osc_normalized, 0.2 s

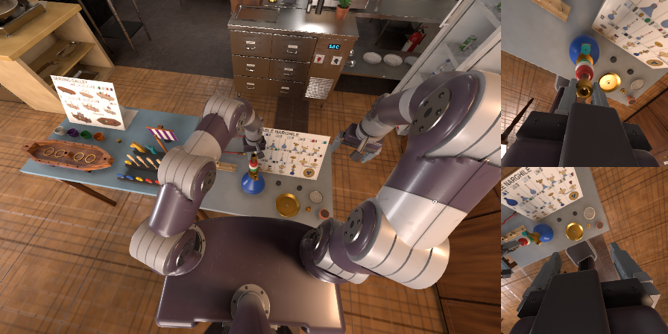R 379 -318 575, 13 -5 -99, -36 -93 0, 94. L 501 5 344, -1 -1 -100, 17 -99 1, 31. Base. Camera 9 1 1115, 49 2 -87, 4 -100 0

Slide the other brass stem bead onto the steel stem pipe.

[0.000, 0.000, 0.000, 0.000, 0.000, 0.000, -1.00, 0.002, 0.000, -0.042, 0.000, 0.000, 0.000, 0.55, 0.000, 0.000, 0.000]
